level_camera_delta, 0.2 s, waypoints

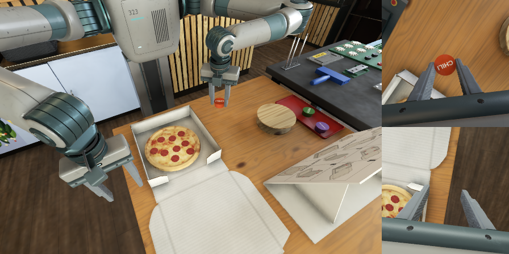R -202 450 219, 6 100 3, -89 7 -45, 70. L 90 477 597, 6 99 13, 94 -1 -35, 45. Base. Camera 571, -4 72 69, 100 6 0

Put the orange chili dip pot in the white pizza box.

R500500500 L432500488500500501495 B500500500
